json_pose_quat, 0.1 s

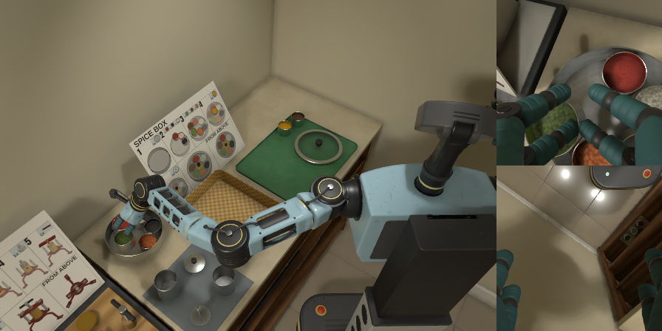R 333 -297 1079, 0 0 -100, 0 100 0, 112, tips 19 -66 131, 19 66 131, -19 66 131, -19 -66 131. L 137 834 932, -4 53 -85, 94 -27 -21, 14, tips 19 15 131, 19 -15 131, -19 -7 128, -19 7 129. Base. Camera -553 445 1986, 67 0 -74, -1 -100 0
{"right": {"position": [0.333, -0.297, 1.079], "rotation": [0.001, 0.000, -1.000, 0.000], "gripper": 0.112, "thumb": [0.019, -0.066, 0.131], "index": [0.019, 0.066, 0.131], "middle": [-0.019, 0.066, 0.131], "ring": [-0.019, -0.066, 0.131]}, "left": {"position": [0.137, 0.834, 0.932], "rotation": [0.235, -0.782, -0.558, -0.145], "gripper": 0.014, "thumb": [0.019, 0.015, 0.131], "index": [0.019, -0.015, 0.131], "middle": [-0.019, -0.007, 0.128], "ring": [-0.019, 0.007, 0.129]}, "base": [0.000, 0.000, 0.000]}

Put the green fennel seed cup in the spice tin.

{"right": {"rotation": [0.000, 0.000, -1.000, 0.000]}, "left": {"position": [0.136, 0.832, 0.912], "middle": [-0.019, 0.005, 0.122], "ring": [-0.019, -0.005, 0.124]}}
